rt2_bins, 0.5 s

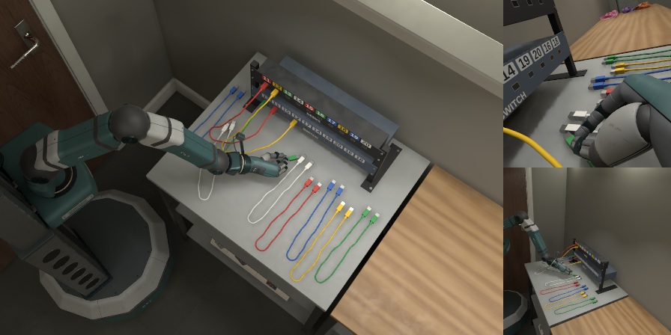R 650 -385 844, 84 8 -54, 10 -99 1, 0, tips 16 39 122, 17 50 123, 7 43 72. Base. Camera 111 -866 2480, 25 29 -92, 75 -67 -1

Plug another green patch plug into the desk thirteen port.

0 130 126 126 128 126 128 255 129 135 126 129 123 126 128 128 125 128 128 128
